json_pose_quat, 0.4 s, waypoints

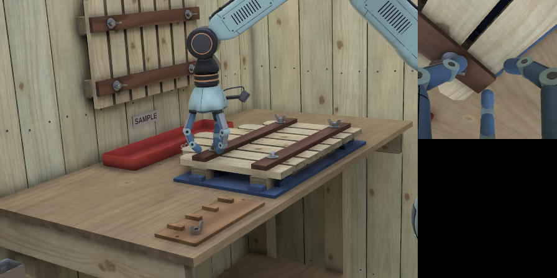R 492 167 89, -1 0 -100, -12 99 0, 49, tips 0 -36 148, 26 15 146, -27 16 147. Base. Camera -211 1445 467, 47 -85 -24, -88 -47 -6
{"arm": {"position": [0.492, 0.167, 0.089], "rotation": [0.004, 0.060, -0.998, 0.001], "gripper": 0.049, "thumb": [0.000, -0.036, 0.148], "index": [0.026, 0.015, 0.146], "middle": [-0.027, 0.016, 0.147]}, "base": [0.000, 0.000, 0.000]}

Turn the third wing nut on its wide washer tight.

{"arm": {"position": [0.524, 0.152, 0.088], "rotation": [0.004, 0.060, -0.998, 0.000], "gripper": 0.045, "thumb": [0.000, -0.030, 0.146], "index": [0.027, 0.015, 0.146]}}
